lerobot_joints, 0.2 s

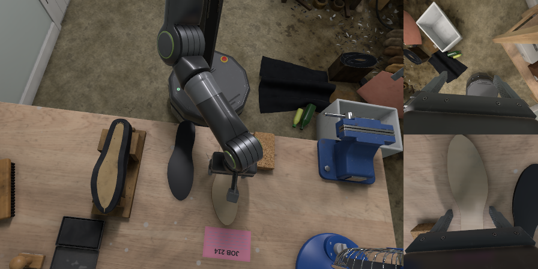R joints 24 30 62 -152 88 -144, 534 -456 12, 1 -1 -100, -69 -72 0, 86. L joints 44 8 53 10 -96 5, 641 234 75, 0 0 -100, 0 -100 0, 110. Torso joints 892. Camera 571 -645 729, -23 27 -94, 63 78 7
{"right_j1.pos": 23.8, "right_j2.pos": 30.3, "right_j3.pos": 62.0, "right_j4.pos": -151.8, "right_j5.pos": 87.8, "right_j6.pos": -144.2, "right_grip.pos": 78, "left_j1.pos": 43.6, "left_j2.pos": 8.3, "left_j3.pos": 53.0, "left_j4.pos": 9.9, "left_j5.pos": -95.5, "left_j6.pos": 5.2, "left_grip.pos": 100, "t1.pos": 892.5}

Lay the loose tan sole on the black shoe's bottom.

{"right_j1.pos": 23.9, "right_j2.pos": 30.3, "right_j3.pos": 61.8, "right_j4.pos": -151.8, "right_j5.pos": 87.7, "right_j6.pos": -144.2, "right_grip.pos": 42, "left_j1.pos": 43.7, "left_j2.pos": 8.3, "left_j3.pos": 52.9, "left_j4.pos": 9.9, "left_j5.pos": -95.5, "left_j6.pos": 5.2, "left_grip.pos": 100, "t1.pos": 892.4}
